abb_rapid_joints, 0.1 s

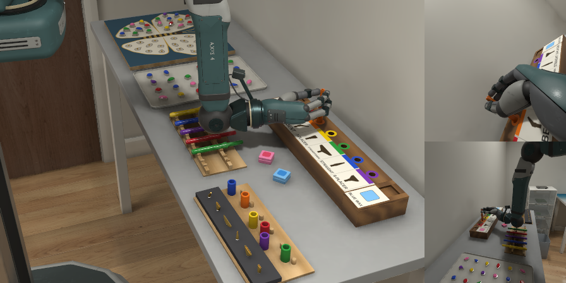R joints 10 86 91 -91 92, 681 -79 119, 89 45 7, 45 -89 1, 11, tips 15 34 124, 21 60 125, 4 60 125. Torso joints 776. Base. Camera 211 -1149 747, 17 82 -55, 98 -21 -1
MoveAbsJ [10.3,86.3,91.2,-90.9,91.9], vmax, fine, tool0;
g_MoveTo 10.5;
Set_thumb [14.9,34.3,124.0];
Set_index [21.1,59.5,125.1];
Set_middle [4.3,60.1,125.1];
Set_torso [775.7];
Set_base [0.0,0.0,0.0];

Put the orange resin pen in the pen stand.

g_MoveTo 13.5;
Set_thumb [15.0,32.6,124.0];
Set_index [21.2,61.0,125.1];
Set_middle [4.3,61.5,125.1];
